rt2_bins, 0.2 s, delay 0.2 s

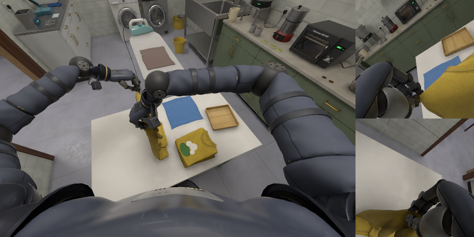R 360 126 312, 6 -15 -99, -7 99 -15, 0, tips 18 45 122, 21 60 126, 4 56 125, -13 51 122, -28 53 109. L 566 213 313, 9 -22 -97, -47 85 -23, 0, tips 14 -50 121, 24 -57 126, 4 -52 124, -13 -49 122, -28 -50 109. Base. Head 0 57. Camera 120 0 742, 54 0 -84, 0 -100 0

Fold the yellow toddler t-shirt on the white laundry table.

0 123 138 118 126 128 128 254 128 128 128 128 128 128 128 128 128 128 128 128 128 128 128 124 138 118 127 128 131 254 128 128 128 128 128 128 128 128 128 128 128 128 128 128 128 128 128 128 128 128
